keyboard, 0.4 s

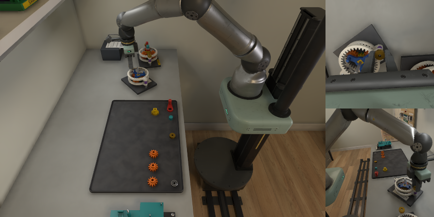R -165 579 903, 0 100 0, -21 0 98, 23. Base. Camera 662, 0 71 71, 100 -1 0

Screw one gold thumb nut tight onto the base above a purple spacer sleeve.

> r1 e13 z15
